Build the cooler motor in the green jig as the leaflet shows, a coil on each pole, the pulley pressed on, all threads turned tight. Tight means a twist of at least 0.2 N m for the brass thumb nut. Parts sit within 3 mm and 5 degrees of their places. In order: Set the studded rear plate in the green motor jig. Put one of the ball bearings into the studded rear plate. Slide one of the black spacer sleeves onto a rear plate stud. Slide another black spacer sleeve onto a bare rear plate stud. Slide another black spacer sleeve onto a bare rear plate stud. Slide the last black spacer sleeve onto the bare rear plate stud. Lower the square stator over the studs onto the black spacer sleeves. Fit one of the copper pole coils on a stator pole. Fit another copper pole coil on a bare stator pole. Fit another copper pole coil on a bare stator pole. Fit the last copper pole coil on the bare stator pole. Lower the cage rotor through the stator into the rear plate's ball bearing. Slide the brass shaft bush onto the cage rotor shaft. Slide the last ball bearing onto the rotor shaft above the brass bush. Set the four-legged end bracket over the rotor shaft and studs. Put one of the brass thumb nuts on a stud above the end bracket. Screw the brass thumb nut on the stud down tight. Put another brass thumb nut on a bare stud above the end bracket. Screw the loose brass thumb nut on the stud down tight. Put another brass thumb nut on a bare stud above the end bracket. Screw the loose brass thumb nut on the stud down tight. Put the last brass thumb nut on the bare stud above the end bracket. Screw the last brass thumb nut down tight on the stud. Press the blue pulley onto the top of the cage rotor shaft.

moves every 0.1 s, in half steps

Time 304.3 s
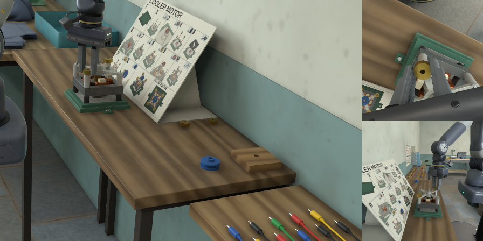C522 R449634646499600500407499536024e419514597

hold
R499498498500500500511
hold
hold
hold
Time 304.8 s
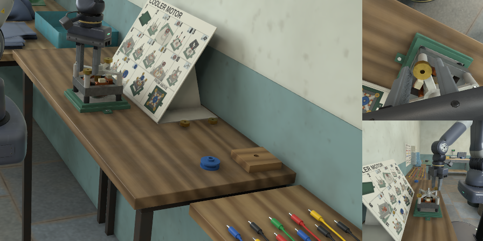C522 R449634646499600500407499536035e418514597

R499500498500474500500
R501500497500430500500
R501500497500400500500
R502498499500392500500
R500498500500390500500
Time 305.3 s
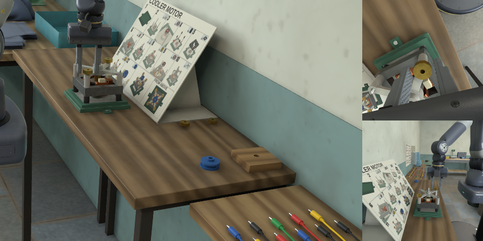C522 R449634646499600499407499463035e419514597

R499500498500390500500
R499500498500390500500
R501498497500390500500
R501498497500390500500
R499498498501390502500
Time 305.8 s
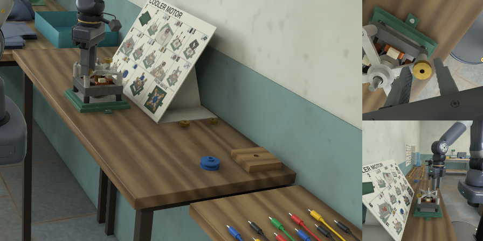C522 R449634646500600500485500401035e418514597

R499500498501388502500
R501500497500388500500
R501500497500388500500
R499498498500390500500
R499498498502390499500
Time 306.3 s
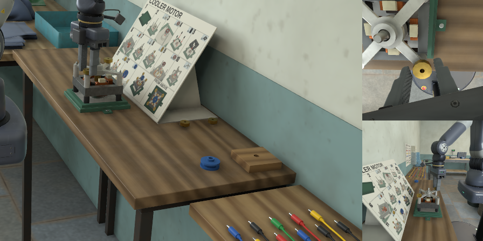C522 R449634646499600500578501437035e419514597

R499498498502390499500
R501498497500388500500
R502500499500390500500
R500500500500390500500
R499498498499390498500
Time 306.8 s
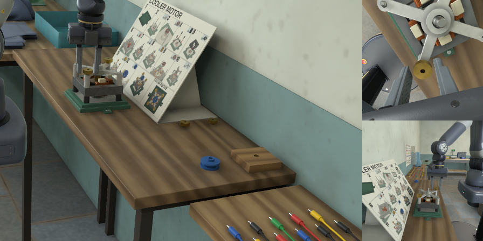C522 R449634646499600500593501536035e419514597

R499498498499390498500
R499500498500388500500
R501500497500390500500
R501498497502390499500
R499498498500392500500
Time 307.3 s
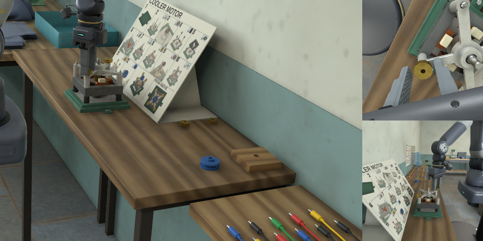C522 R449634646500600500517500599035e418514597

R499500498500388500500
R502500499500388500500
R501498497500388500500
R499498498500412500500
R499498498500458500500
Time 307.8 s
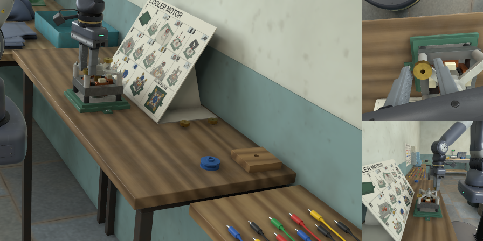C522 R449634646499600500435500576035e418514597

hold
hold
R501500497500500500465
hold
hold
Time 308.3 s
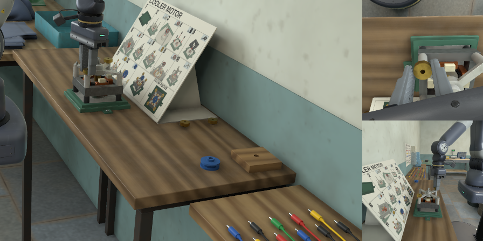C522 R449634646499600499432500573026e419514597

hold
R499498498502508499500
R499500498502546499500
R499500498501588502500
R499500498501606502500
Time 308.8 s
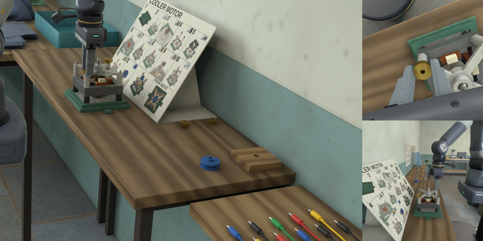C522 R449634646500600500459500591026e418514597

R501500497501612502500
R501500497501612502500
R501500497500612500500
R501500497500610500500
R501500497500612500500
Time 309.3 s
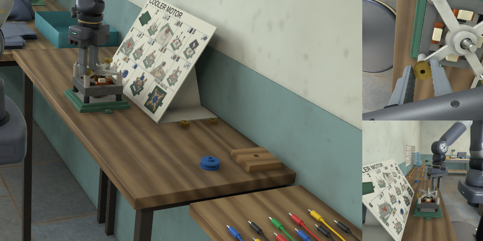C522 R449634646499600500567500574026e419514597

R501500497500610500500
R500500496500610500500
R500500496500610500500
R500500496501612502500
R498500496501612502500
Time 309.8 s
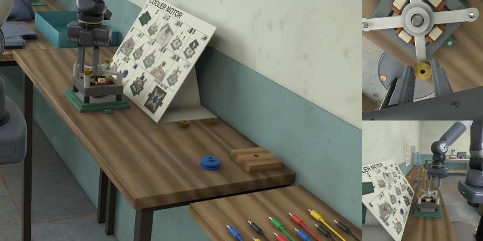C522 R449634646500600501598501480026e419514597

R498500496500610500500
R498500496499610503500
R498500496499610503500
R498500496501612502500
R498500496500610500500
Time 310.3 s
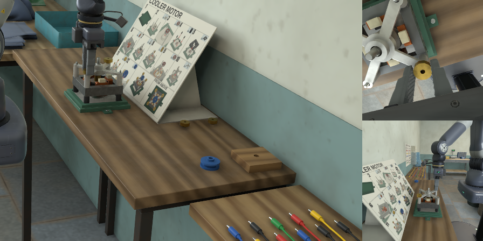C522 R450634646500600500533500405026e419514597

R498500496501612502500
R498500496501612502500
R498500496501610502500
R496500497501610502500
R497500499501610502500
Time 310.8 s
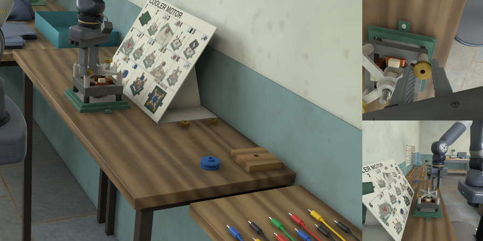C522 R450634646500600500434500425026e419514597

R497500499500610500500
R499500498500610500500
R499500498501610502500
R499500498501612502500
R499500498501604502500
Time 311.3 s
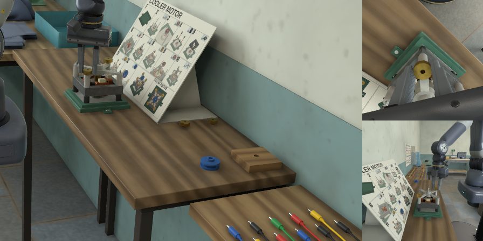C522 R449634646500600500401500517026e419514597

R499500498500564500500
R499500498500524500500
hold
hold
R499500498500500500510
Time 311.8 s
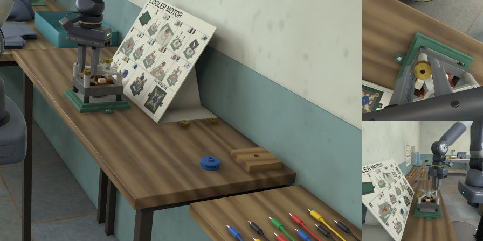C522 R449634646500600500407500536026e419514597

R499500498500500500509
hold
hold
R500498500500492500500
R500498500500454500500
R501498497500412500500
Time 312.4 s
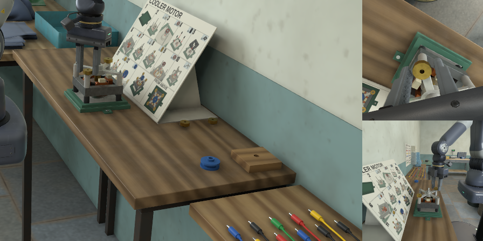C522 R449634646500600500402500522035e419514597

R501500497500394500500
R501500497500390500500
R499498498500390500500
R499498498500390500500
R499500498500388500500
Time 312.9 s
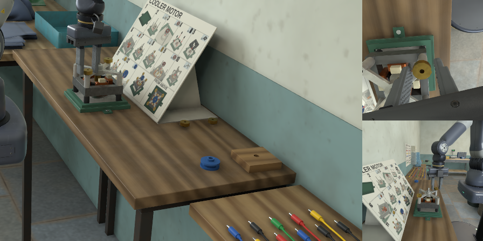C522 R449634646499600500423499436035e419514597

R501500497500388500500
R501498497500388500500
R499498498500390500500
R500498500500390500500
R500500500500390500500
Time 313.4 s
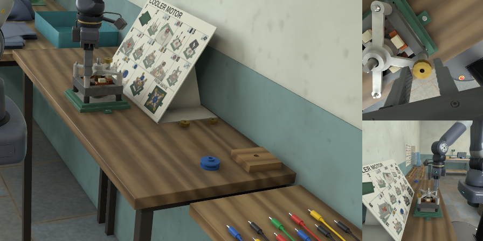C522 R449634646499600500527500404035e419514597

R501500497500390500500
R501500497500390500500
R501498497500388500500
R499498498500388500500
R499498498502388499500
